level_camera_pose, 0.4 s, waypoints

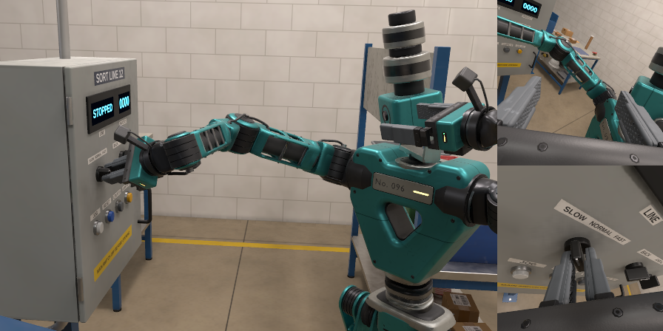R -282 284 1024, -79 37 50, 4 -77 64, 16. L 286 135 887, -58 7 81, 77 -29 57, 94. Camera 1527, 1 25 97, 100 -3 0
R429571506421537550504423564016 L571534472442507581577471557094

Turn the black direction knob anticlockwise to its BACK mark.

R430571506421537549504424564036
